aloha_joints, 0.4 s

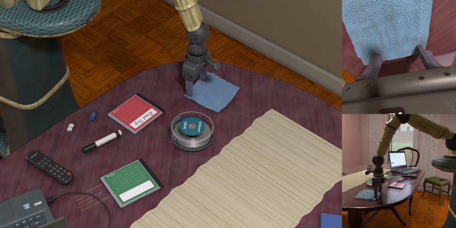R joints -12 63 1 96 -3 21 18, 560 111 14, 1 0 -100, -5 -100 0, 81. Torso joints 718. Camera 1182 -1213 1328, -34 62 -71, 88 48 0
[-0.206, 1.092, 0.020, 1.677, -0.054, 0.364, 0.320, 0.74, 0.718]

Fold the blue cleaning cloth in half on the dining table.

[-0.202, 1.071, 0.019, 1.695, -0.053, 0.367, 0.319, 0.75, 0.718]
